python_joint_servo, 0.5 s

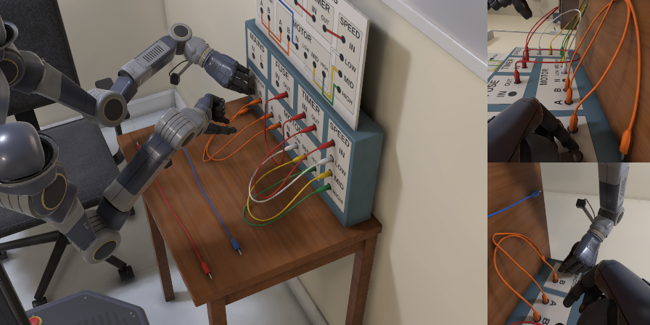R joints -43 26 28 106 17 -74 -95, 541 18 158, 81 0 -59, -1 100 0, 11, tips 15 28 125, 16 65 125, 6 44 74, -10 40 66, -21 39 59. L joints 8 47 25 52 49 -84 -135, 685 223 78, 75 -20 -63, 8 97 -21, 0, tips 16 -42 124, 18 -52 126, 7 -44 71, -10 -40 64, -21 -39 57. Torso joints 527. Base. Camera 137 -1064 1120, 27 67 -69, 91 -41 -3
right.servo_j([-0.749, 0.462, 0.483, 1.849, 0.289, -1.297, -1.650])
right.gripper.move(0.011)
right.move_thumb(0.015, 0.028, 0.125)
right.move_index(0.016, 0.065, 0.125)
right.move_middle(0.006, 0.044, 0.074)
right.move_ring(-0.010, 0.040, 0.066)
right.move_little(-0.021, 0.039, 0.059)
left.servo_j([0.148, 0.821, 0.428, 0.900, 0.859, -1.464, -2.359])
left.gripper.move(0.000)
left.move_thumb(0.016, -0.042, 0.124)
left.move_index(0.018, -0.052, 0.126)
left.move_middle(0.007, -0.044, 0.071)
left.move_ring(-0.010, -0.040, 0.064)
left.move_little(-0.021, -0.039, 0.057)
torso.move(0.527)
base.move(0.000, 0.000, 0.000)

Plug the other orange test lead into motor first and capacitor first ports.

right.move_thumb(0.015, 0.029, 0.125)
right.move_index(0.015, 0.065, 0.125)
right.move_ring(-0.010, 0.040, 0.065)
left.servo_j([0.086, 0.682, 0.452, 1.115, 0.865, -1.423, -2.270])
left.gripper.move(0.010)
left.move_thumb(0.015, -0.029, 0.124)
left.move_index(0.016, -0.065, 0.126)
left.move_middle(0.007, -0.044, 0.073)
left.move_ring(-0.010, -0.040, 0.065)
left.move_little(-0.021, -0.039, 0.059)
